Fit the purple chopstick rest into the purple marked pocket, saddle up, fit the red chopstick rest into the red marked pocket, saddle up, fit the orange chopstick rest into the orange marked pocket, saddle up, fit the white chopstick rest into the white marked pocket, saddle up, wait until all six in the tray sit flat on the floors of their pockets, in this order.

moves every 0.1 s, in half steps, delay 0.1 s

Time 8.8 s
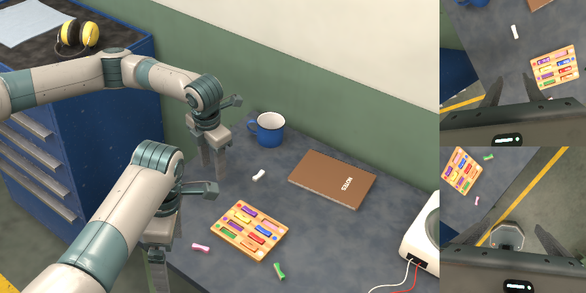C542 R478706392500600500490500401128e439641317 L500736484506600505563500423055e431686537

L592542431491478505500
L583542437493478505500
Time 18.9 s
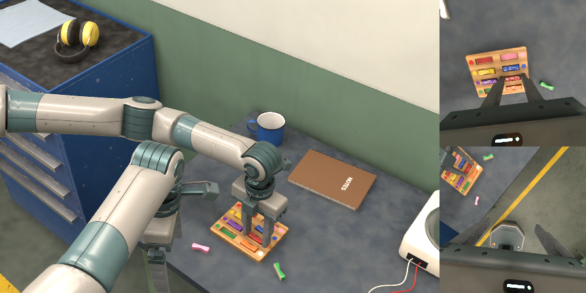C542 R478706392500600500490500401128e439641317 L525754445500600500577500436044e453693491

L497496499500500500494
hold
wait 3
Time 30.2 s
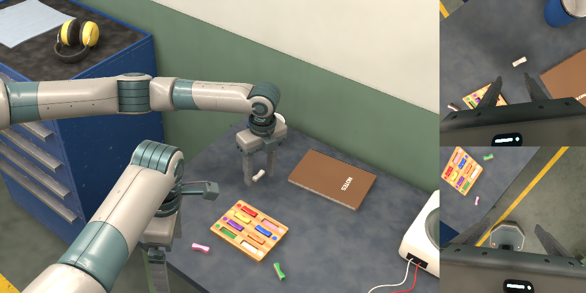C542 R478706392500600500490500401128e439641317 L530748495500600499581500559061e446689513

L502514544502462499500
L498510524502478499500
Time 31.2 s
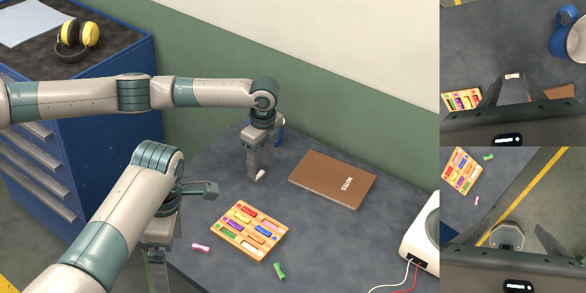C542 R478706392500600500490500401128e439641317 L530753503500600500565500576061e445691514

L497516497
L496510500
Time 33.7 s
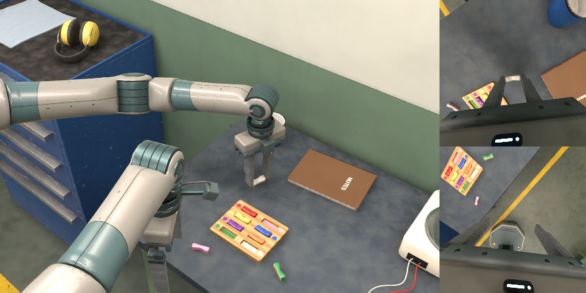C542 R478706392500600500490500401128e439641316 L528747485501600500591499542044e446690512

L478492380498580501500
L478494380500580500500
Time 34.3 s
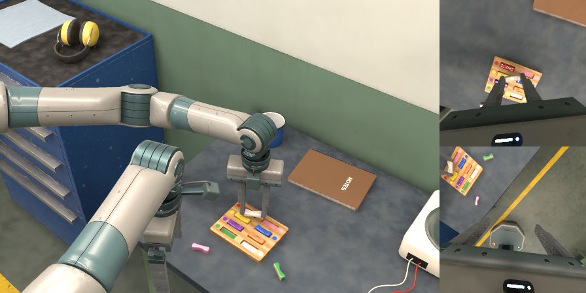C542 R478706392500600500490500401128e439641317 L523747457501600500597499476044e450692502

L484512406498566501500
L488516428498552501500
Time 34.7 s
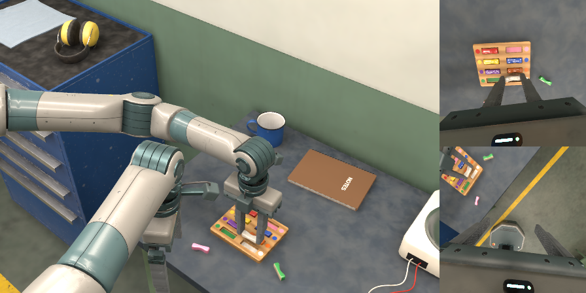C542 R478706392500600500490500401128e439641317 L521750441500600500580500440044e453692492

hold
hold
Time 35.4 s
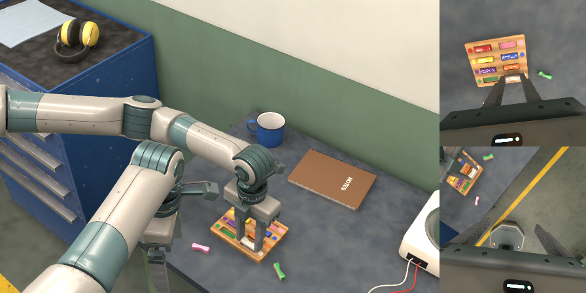C542 R478706392500600500490500401128e439641317 L520751439500600500577500437044e453693491

L498510501
L498508501
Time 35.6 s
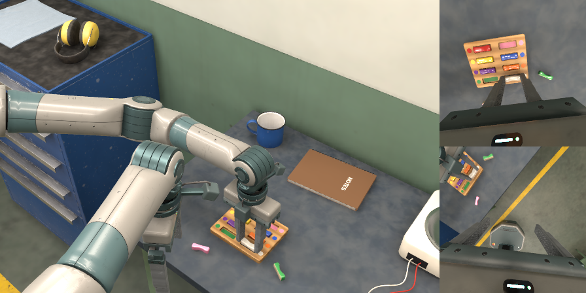C542 R478706392500600500490500401128e439641317 L520752439500600500577500437044e453693491

hold
L497500499
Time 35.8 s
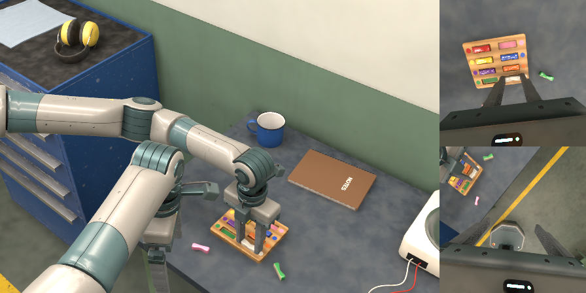C542 R478706392500600500490500401128e439641317 L520754439500600500577500437044e452694491

hold
hold
L497498499500500500511
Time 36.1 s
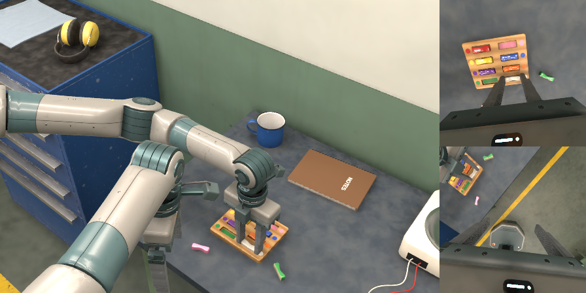C542 R478706392500600500490500401128e439641317 L520754439500600500577500437044e452694491

hold
L497496499
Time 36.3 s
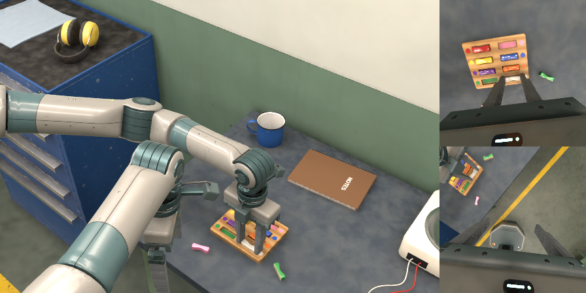C542 R478706392500600500490500401128e439641317 L520754439500600500577500437053e452694491

hold
L497490499
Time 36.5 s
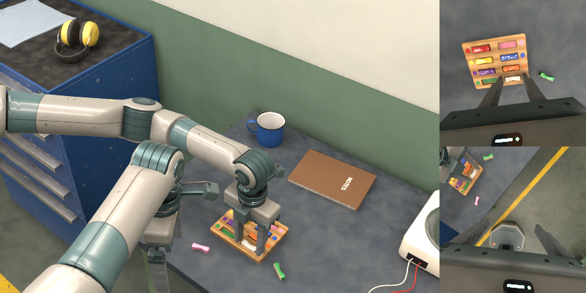C542 R478706392500600500490500401128e439641317 L520754439500600500577500437055e453694491

L496480500
L496464501500500500520
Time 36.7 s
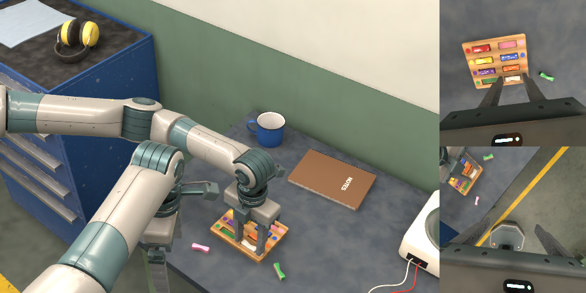C542 R478706392500600500490500401128e439641317 L520753439500600500577500437055e453694491

L494448502
L490428502500500500540
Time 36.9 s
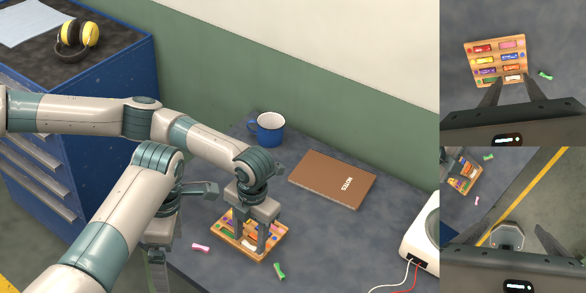C542 R478706392500600500490500401128e439641317 L520751439500600500577500437073e453693491

L482406504e507452512
L471390509500500500523e505436526
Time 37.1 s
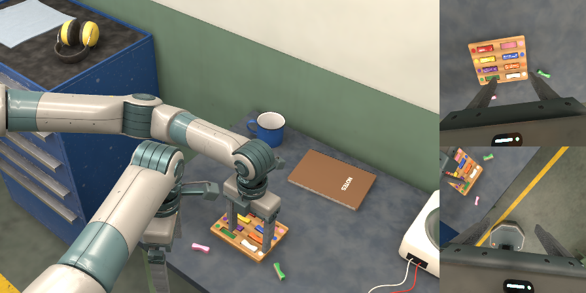C542 R478706392500600500490500401128e439641317 L520746439500600500577500437105e453691492

L463388514e502418540
L461402515e498418541
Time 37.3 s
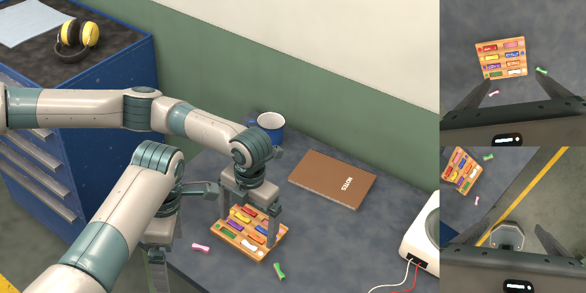C542 R478706392500600500490500401128e439641317 L517735440501600500577499437128e454682497

L466420513e499428530
L475446507e499454515
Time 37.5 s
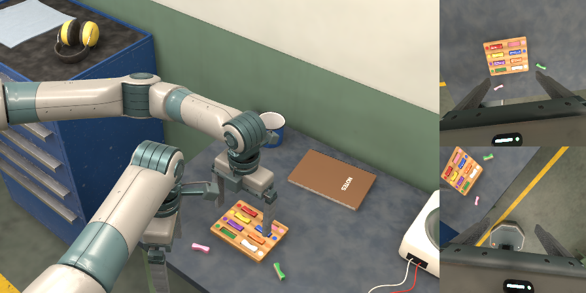C542 R478706392500600500490500401128e439641317 L515728441501600500577499437128e453679499

L486470503e500478504
Le502494495
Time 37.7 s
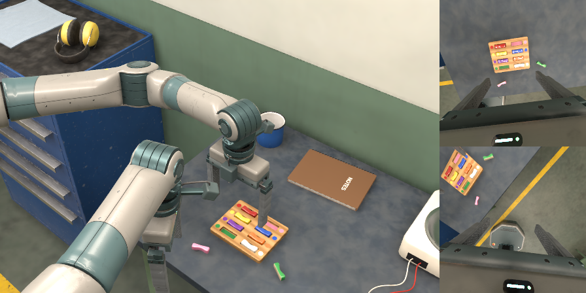C542 R478706392500600500490500401128e439641317 L512722442501600500577499437128e453673502

L497496499500500500500
hold
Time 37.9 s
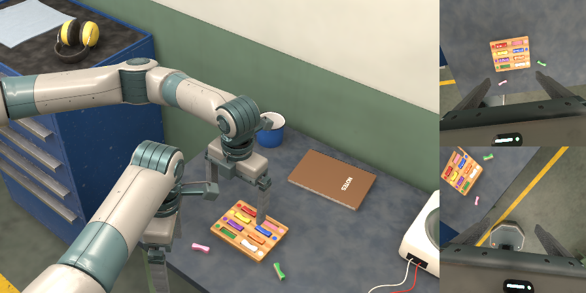C542 R478706392500600500490500401128e439641317 L512721442500600500577500437128e453672502

hold
hold
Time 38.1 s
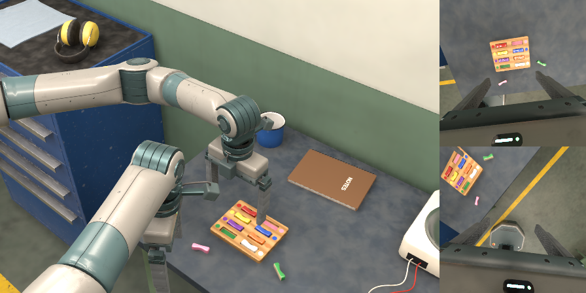C542 R478706392500600500490500401128e439641317 L512721442500600500577499437128e453672502

hold
hold
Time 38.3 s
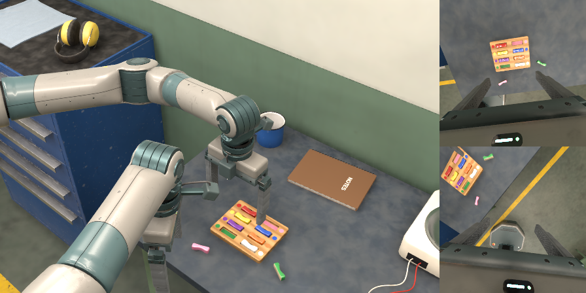C542 R478706392500600500490500401128e439641317 L512721442500600500577499437128e453672502

hold
hold
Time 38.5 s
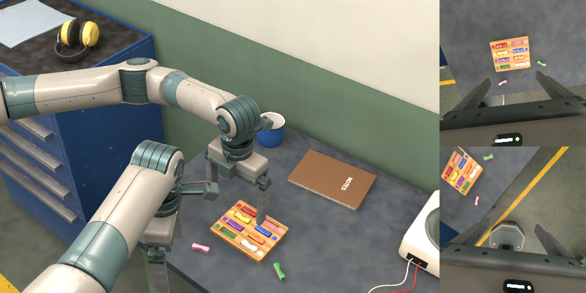C542 R478706392500600500490500401128e439641317 L512721442500600500577499437128e453673502

hold
hold
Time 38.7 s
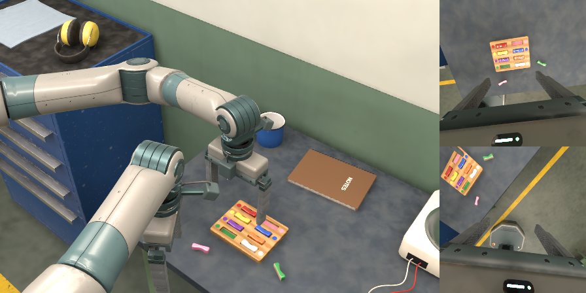C542 R478706392500600500490500401128e439641317 L512721442500600500577500437128e453673502

hold
hold
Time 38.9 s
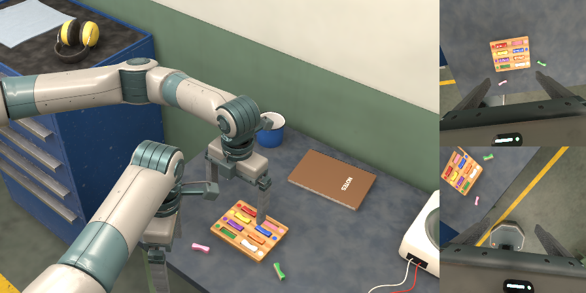C542 R478706392500600500490500401128e439641317 L512721442500600500577500437128e453673502

hold
hold
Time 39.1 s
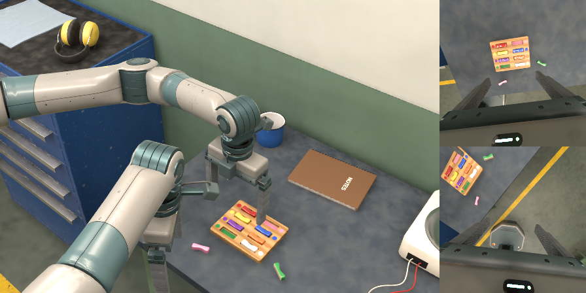C542 R478706392500600500490500401128e439641317 L512721442500600500577500437128e453673502

hold
hold
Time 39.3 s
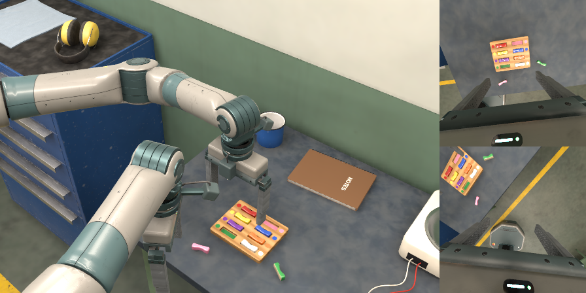C542 R478706392500600500490500401128e439641317 L512721442500600500577500437128e453673502

done
